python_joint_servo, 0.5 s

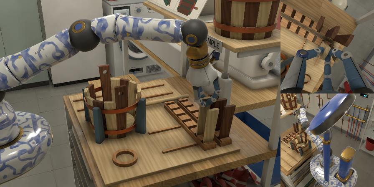R joints 3 62 -59 45 65 82 49, 700 -210 1061, 29 11 -95, 0 -99 -12, 6, tips 0 -18 146, 5 5 145, -6 5 145. Torso joints 573. Base. Camera 171 -1031 1565, 31 84 -44, 93 -36 -2
arm.servo_j([0.053, 1.081, -1.029, 0.794, 1.136, 1.426, 0.861])
arm.gripper.move(0.006)
arm.move_thumb(0.000, -0.018, 0.146)
arm.move_index(0.005, 0.005, 0.145)
arm.move_middle(-0.006, 0.005, 0.145)
torso.move(0.573)
base.move(0.000, 0.000, 0.000)

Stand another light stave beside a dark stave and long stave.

arm.servo_j([-0.105, 0.984, -1.036, 0.978, 1.088, 1.377, 0.795])
arm.gripper.move(0.000)
arm.move_thumb(0.000, -0.002, 0.139)
arm.move_index(-0.008, -0.006, 0.135)
arm.move_middle(0.009, -0.005, 0.133)
